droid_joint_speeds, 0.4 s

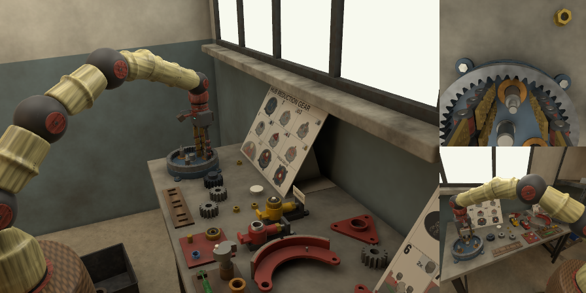R joints -18 51 9 54 -1 66 29, 782 241 851, 0 -1 -100, -19 -98 1, 47. Torso joints 122. Camera 21 -829 1432, 57 73 -39, 76 -64 -8

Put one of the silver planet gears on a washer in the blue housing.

[0.00, -0.06, -0.03, 0.00, 0.02, 0.07, -0.01, 0.44, 0.000]
